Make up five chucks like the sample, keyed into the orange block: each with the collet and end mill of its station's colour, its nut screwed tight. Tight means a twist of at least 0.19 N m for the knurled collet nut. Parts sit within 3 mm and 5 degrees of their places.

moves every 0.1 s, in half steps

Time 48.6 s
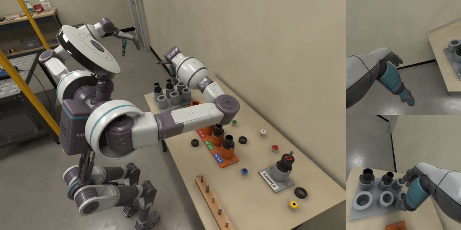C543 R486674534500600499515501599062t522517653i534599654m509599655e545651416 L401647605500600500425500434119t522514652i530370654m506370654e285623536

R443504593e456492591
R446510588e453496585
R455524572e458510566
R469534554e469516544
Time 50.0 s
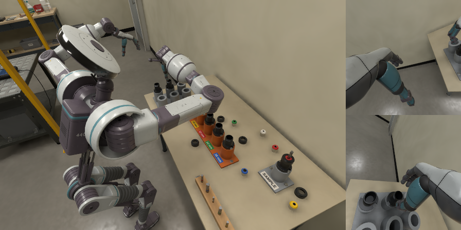C543 R473680555500600500514500599062t522517653i534599654m509599655e533652436 L401647605500600500425500434119t522514652i530370654m506370654e285623536

R502500500
hold
hold
R500522498t500502500i500498500m500498500
R502544498500502500500t500505500i500495500m500495500
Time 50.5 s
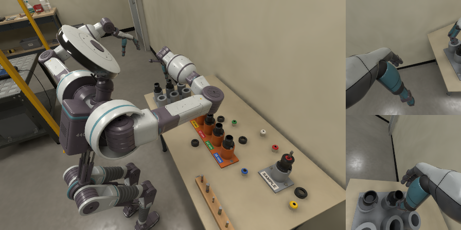C543 R473683555500600500515500599060t522517653i534598654m509598655e533653436 L401647605500600500425500434119t522514652i530370654m506370654e285623536

R502558498t500505500m500495500
R500556500t500504500i500495500m500495500
R500556500t500504500e500524490
R500550500t500505500m500497499
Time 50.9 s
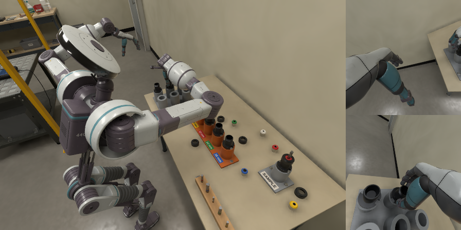C543 R473695555500600500515500599049t522523653i534592654m509592655e533659434 L401647605500600500425500434119t522514652i530370654m506370654e285623536

R500532500t500499500m500499500
R500516500t499500500
hold
Rt500501500
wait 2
Rt500503500i500497500m500496500
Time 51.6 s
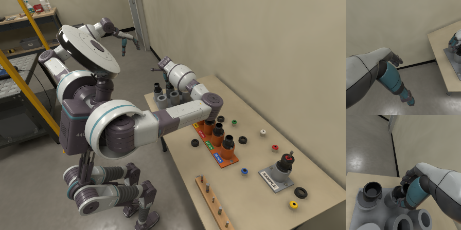C543 R473698555500600500515500599047t521524653i534592654m509592655e532661434 L401647605500600500425500434119t522514652i530370654m506370654e285623536

Rt500505500i500496500m500495500
Ri500496500m500495500
Rt500504500i500496500m500495500
Rt500504500i500496500m500495500
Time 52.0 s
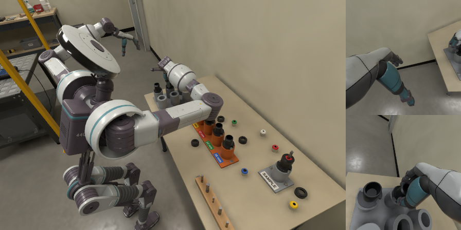C543 R473698555500600500515500599038t521528653i534587654m509586655e532661434 L401647605500600500425500434119t522514652i530370654m506370654e285623536

Rt500499500i500496500m500495500
Ri500496500m500499500
Ri500496500
Rt500506500i500498500m500497499
Rt501517497i499494498m500491497
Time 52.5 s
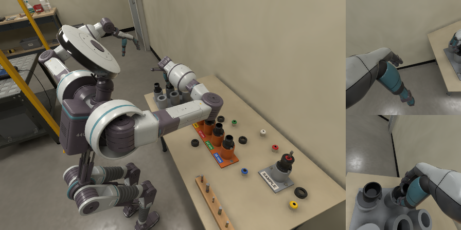C543 R473698555500600500515500599034t521529653i534583655m509583655e532661434 L401647605500600500425500434119t522514652i530370654m506370654e285623536

Rt502524494i498490497m499488496
Rt502522494
Rt502522494i499489497m499487496
hold
R500498500m500488496
Rt501523494i498488497
Rt501526492i498487496m500486494
Rt502530491i498485496m500485494
R500496500t502531490
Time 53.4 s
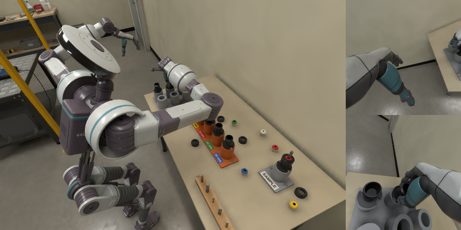C543 R473698555500600500516500599030t522531653i534582654m508581655e532661433 L401647605500600500425500434119t522514652i530370654m506370654e285623536

R498494500m500484494
R498490500i497485495
R498486500
R500478500
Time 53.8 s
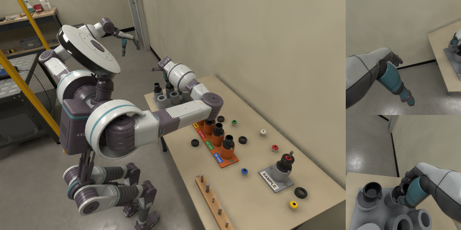C543 R473698555500600500515500599030t521531653i534582654m509581655e532661434 L401647606500600500425500434119t522514652i530370654m506370654e285623536

R500470498
R500456498
R500436498
R498422500
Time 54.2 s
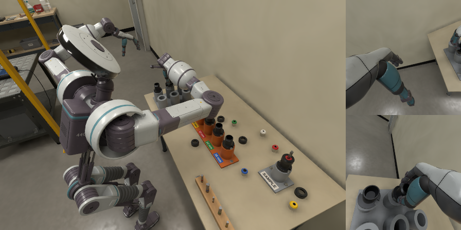C543 R473690555500600500515500599030t521531653i534582654m509581655e533658434 L401647606500600500425500434119t522514652i530370654m506370654e285623536

R498416500e506452509
R499416496500498500500e505452507
R505410493500494500500e508456501
R516420475500488500500e519464481
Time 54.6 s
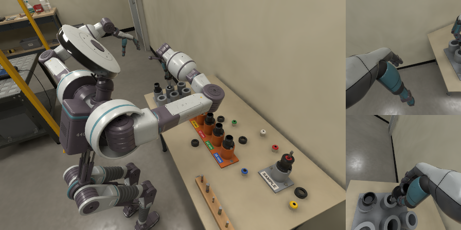C543 R473674555500600500513500599030t521531653i534582654m509582655e534649436 L401647606500600500425500434119t522514652i530370654m506370654e285623536

R537436445500480500500e538476447
R555458420500474500500e551488418
R564476408500474502500e553500404
R563486406498474502500e548510399
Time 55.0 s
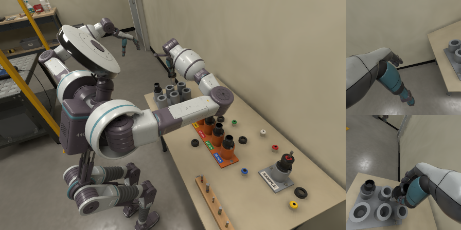C543 R483666541501600501497499600030t521531653i534582654m509582655e543647421 L401647605500600500425500434119t522514652i530370654m506370654e285623536

R561488406498474500500e542512398
R561490406498474500500e536508399
R561490406498476500500e531508397
R563490406498476500500e527506396
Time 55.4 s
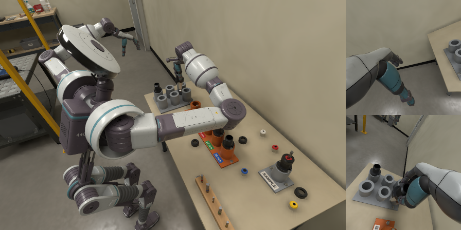C543 R496665522501600501479499598030t521531653i534582654m509582655e550649400 L401647606500600500425500434119t522514652i530370654m506370654e284623536

R563490406498474500500e522504399
R561490406498474500500e516504402
R562490408498474502500e511502407
R562490408496476503500e508500405
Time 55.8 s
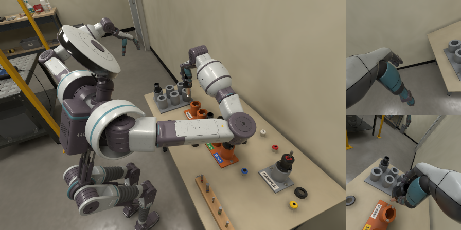C543 R509664503501600502461499592030t521531653i534582654m509582655e554651379 L401647605500600500425500434119t522514652i530370654m506370654e284623536

R561490406496476501500e503502412
R561494406498474500500e499502413
R561496406498474500500e496502417
R555512418498474500500e494504428
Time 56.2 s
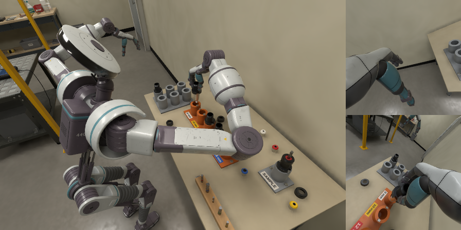C543 R522664484500600501445499584030t521531653i534582654m509582655e554652360 L401647605500600500425500434119t522514652i530370654m506370654e284623536

R540528438498478500500e493510446
R524534463496484501500e495512468
R510520484e498508488
R502504498498496500500t504531490m499483492e500502500
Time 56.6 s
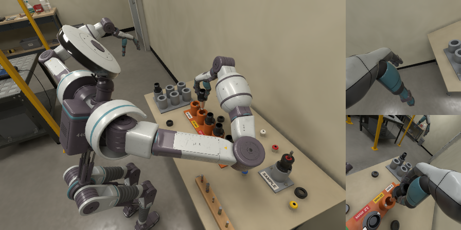C543 R528670475500600501436499577030t521531653i534582654m509582655e552654352 L401647605500600500425500434119t522514652i530370654m506370654e285623536

Re500500502
hold
hold
hold
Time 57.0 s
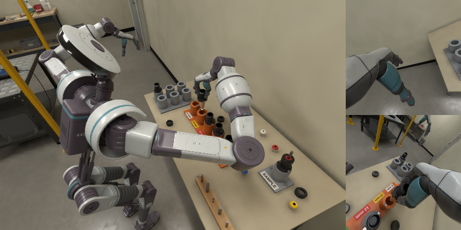C543 R528670475500600500435500576030t521531653i534582654m509581655e552654352 L401647605500600500425500434119t522514652i530370654m506370654e285623536

hold
hold
R496492499
R496490499
hold
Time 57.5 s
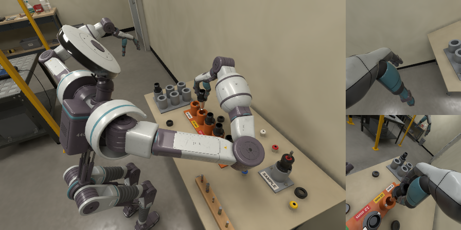C543 R527670475500600500435500576030t521531653i534582654m509581655e552654352 L401647605500600500425500434119t522514652i530370654m506370654e285623536

hold
hold
R500518498
R500544498
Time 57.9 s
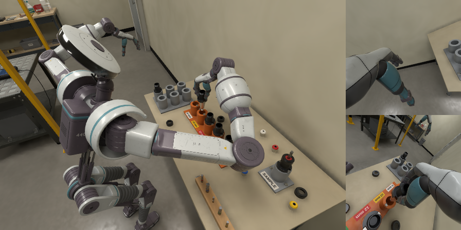C543 R528674475500600500435500576030t521531653i534582654m509581655e552655352 L401647606500600500425500434119t522514652i530370654m506370654e285623536

R500568498
R500572498e491526483
R498566498e491522485
R498552498e494516487
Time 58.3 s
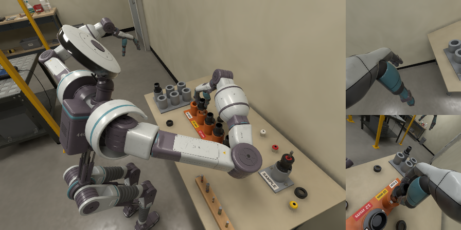C543 R528689475500600500435500576030t521531653i534582654m509581655e550661349 L402647605500600500425500434119t522514652i530370654m506370654e285623536

R498540498
R498532498
R498516500500492498500
R500502500500484500500
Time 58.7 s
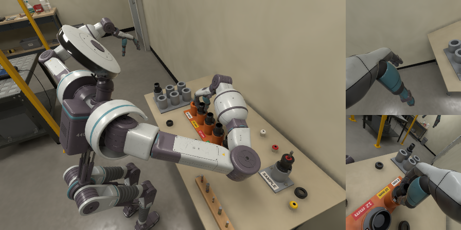C543 R527696474500600500432500574030t521531653i534582654m509581655e549664348 L401647605500600500425500434119t522514652i530370654m506370654e285623536

R500496500500480500500
R500496500500480500500
R498494500500478500500
R498494498500480500500
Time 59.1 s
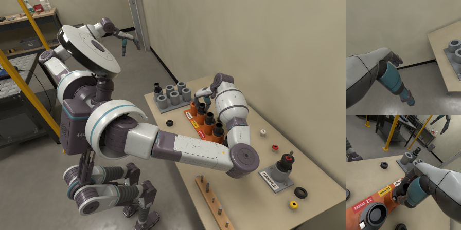C543 R528697475500600500422500563030t524531653i534582654m509580654e549665352 L401647605500600500425500434119t522514652i530370654m506370654e285623536

R498496498500494500500
R496496499500510500500
R496498499500516500500
R498496498500514500500
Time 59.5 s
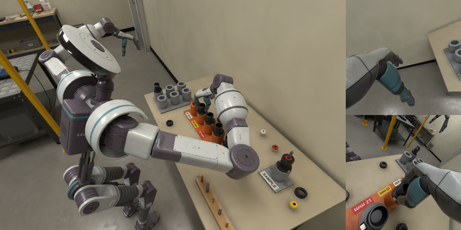C543 R528698475500600500426500567030t523531653i534582654m509581654e549666351 L401647605500600500425500434119t522514652i530370654m506370654e285623536

hold
R498494500500504500500
hold
hold
R498498498t501524493i499489497m499488495
